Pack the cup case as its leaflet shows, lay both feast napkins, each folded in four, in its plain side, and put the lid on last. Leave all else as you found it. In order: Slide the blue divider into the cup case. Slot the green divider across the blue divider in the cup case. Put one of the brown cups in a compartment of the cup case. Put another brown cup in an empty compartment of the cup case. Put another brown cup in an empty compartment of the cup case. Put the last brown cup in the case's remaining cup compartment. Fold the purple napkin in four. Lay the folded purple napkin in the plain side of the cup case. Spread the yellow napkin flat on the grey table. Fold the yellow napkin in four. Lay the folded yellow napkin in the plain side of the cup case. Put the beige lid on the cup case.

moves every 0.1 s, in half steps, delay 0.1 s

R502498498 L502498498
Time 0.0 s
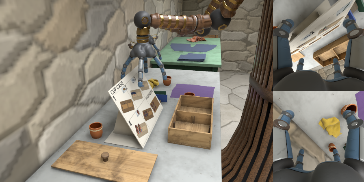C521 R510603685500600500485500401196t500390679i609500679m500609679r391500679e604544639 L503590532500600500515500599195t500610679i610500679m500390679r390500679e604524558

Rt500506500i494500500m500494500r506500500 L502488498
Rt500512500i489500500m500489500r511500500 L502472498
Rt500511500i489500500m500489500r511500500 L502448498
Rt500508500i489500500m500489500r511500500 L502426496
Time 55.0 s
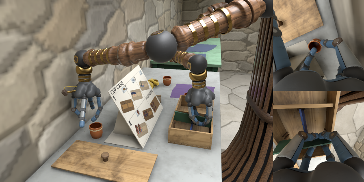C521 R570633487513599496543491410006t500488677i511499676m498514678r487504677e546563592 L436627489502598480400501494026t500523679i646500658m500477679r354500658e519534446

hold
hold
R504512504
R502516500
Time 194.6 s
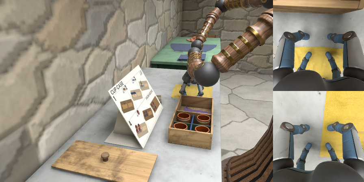C521 R600646658501600507413504451088t500446679i553500679m500553679r446500679e657512711 L580646587499600494413496451088t500554679i554500679m500447679r447501678e572574488

R499504496 L502506500
R499502496t500505500r505500500 L502504502t500494500i495500500
R499502494t500505500i496500500m500496500r505500500 L502504502t500494500i495500500m500505500r504499500
R499502494t500505500i496500500m500496500r505500500 L502504502t500495500i495500500m500504500r504499500
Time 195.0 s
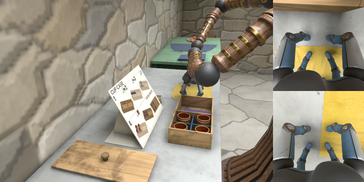C521 R600646657501600506413504451078t500452679i548500678m500549679r451500679e657512711 L580646588499600494413496450077t500547679i549500679m500451679r451501678e572574488

R501502494t500505500i496501500m501496500r505500500 L502504502t500494500i495500500m500504501r504499501
R501502492t500505500i496501501m501496501r505500500 L502504502t500495500i495500500m499504501r503499501
R499502492t500505500i496501501m501496501r505500500 L503504504t500495500i495500500m499504501r503499501
R499502492t500505500i497501501m501496501r505500500 L503504504t500495500i495500500m498505500r504499500
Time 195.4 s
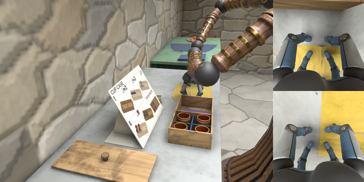C521 R599646656501600506413504451065t500458679i543499678m499543678r457500679e656513711 L580646589499600494413496451065t500540679i543500679m502456679r456501678e572574489

Rt500505500i496501500m501496500r506500500 L502504502t500495500i494500500m498505500r504499501
R501502494t500505500i496501500m501495500r506500500 L502504502t500495500i494500500m498505500r504499501
R501502492t500505500i496501500m501496500r506500500 L503504504t500495500i494500500m499505500r504499501
R501502492t500505500i496501501m501496501r506500500 L503504504t500495500i494500500m499505500r504499501
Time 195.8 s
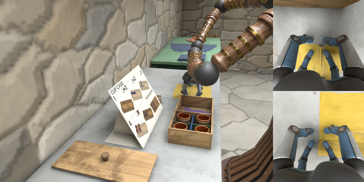C521 R599646655501600506413504451053t500465679i538499678m499538678r464500679e656513711 L581647590499600494413496451052t500534679i536500679m501462679r462501678e572574490

R501502492t500505500i497501501m501496501r506500500 L504504501t500495500i494500500m499504501r504499501
R499502492t500505500i497501501m501496501r506500500 L504504501t500495500i494500500m499504501r504499501
R499502492t500505500i496501501m501496501r506500500 L503504504t500494500i494500500m499504501r504499501
R501504492t500505500i496501500m501496500r506500499 Lt500494500i494500500m499505500r504499501
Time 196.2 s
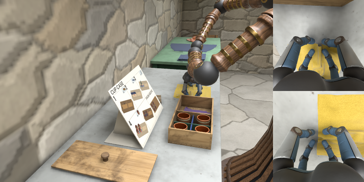C521 R598646654501600506413504451041t500471679i532499678m499532679r471500679e655514710 L581647591499600494413496451040t500527679i529500679m501468679r469501678e572574491

R501504492t500505500i496501500m501495500r506500499 L502504502t500494499i494500499m499505500r504499500
R501502492t500505500i496501501m501496501r506500500 L503504504t500494499i494500499m499505500r504499500
R501502492t500505500i497501501m501496501 L503504504t500495500i494500500m499504501r504499501
R501502492t500505500i496501501m501496501r505500500 L502504502t500496500m498504500r503499501
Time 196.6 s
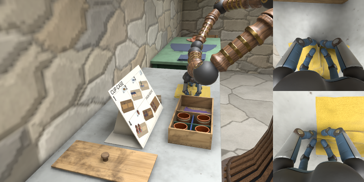C521 R598647652501600506413504451028t500477679i526499678m499525679r477500679e654515710 L581647592499600493413496451026t500520678i523500679m502474678r475501678e572574493

R501504492t500505500i496501501m501496501r506500500 L502504502t500496500i495500500m498504500r503499501
R501504492t500505500i496501501m501496501r506500500 L503504504t500495500i494500499m498504500r504499500
R501502494t500505500i496501501m501496501r506500500 L503504504i494500500m499503501r503499501
R501504494t500506499i496501500m501495500r506500499 L503504504t500495500i495500500m499503501r503499501
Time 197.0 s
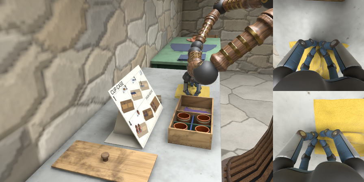C521 R598647651501600506413504451016t500484679i520499679m499519679r483500679e653515709 L582647593499600493413496451015t500514679i516500679m501480678r481501678e572574494

R501504492t500506499i495501500m501495500r506500499 L503504504t500495500i495500500m499503501r503499501
Rt500505499i496501500m501495500r506500499 Lt500495500i499500500m499504501r503499501
R501502496t500505500i496501501m501496501r506500500 Lt500499499m499504500r504499500
Rt500501499i495501500m501500500r505500499 Lm499505500r505500500
